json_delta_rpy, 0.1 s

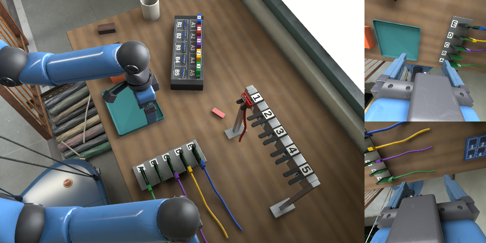R 481 -384 185, 1 0 -100, 0 -100 0, 94. L 527 -14 185, 1 0 -100, 0 -100 0, 94. Base. Camera 454 -474 966, 17 42 -89, 92 -40 -1

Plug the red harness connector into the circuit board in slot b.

{"right": {"position": {"x": -1.1, "y": 0.2, "z": 0.6}}, "left": {"position": {"x": -1.1, "y": 0.2, "z": 0.6}}, "base": {"forward": 12.4, "left": -0.2, "turn_left": -1.8}}
